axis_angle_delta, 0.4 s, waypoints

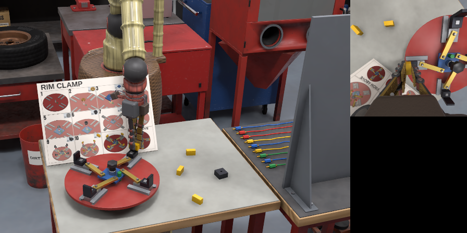R 560 -121 118, 0 0 -100, 66 -75 0, 14. Base. Camera 2006 -618 1041, -81 36 -47, 39 92 4

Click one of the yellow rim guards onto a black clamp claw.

position: 0.1 0.0 0.3; rotation: 0.65 -0.74 0.17 0.3; gripper: 0.8
base: 0.0 0.0 0.0
